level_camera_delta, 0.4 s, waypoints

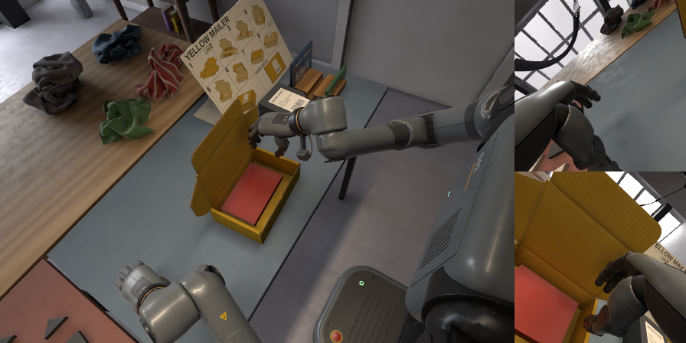R -35 643 499, -19 98 11, -86 -22 46, 49, tips 17 14 124, 27 80 125, 6 79 125, -15 78 121. L -287 681 157, -12 99 7, 83 14 -55, 96, tips 17 17 120, 30 -110 121, 6 -111 123, -18 -111 119. Base. Camera 794, -8 83 55, 100 10 0

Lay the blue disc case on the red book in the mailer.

R567476627494502489495t500503501i500498500m500499500r500499500 L500500500t500500500i500501500m500500500r500500500 B500500500
